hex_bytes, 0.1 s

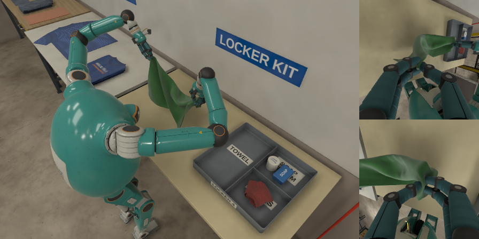R 54 833 956, -20 92 34, 65 39 -66, 1, tips 0 -3 145, 12 18 144, -12 14 146. L -188 699 1183, 44 85 -28, 52 -49 -70, 0, tips 0 6 145, 12 -5 147, -12 -2 147. Base. Camera 1856, -2 72 70, 100 3 0

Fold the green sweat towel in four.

7CA8506E885C822828FFF8008008008008008008008008007FF7F68367DA7DE7F3FF8800800800800800800800800800800800800
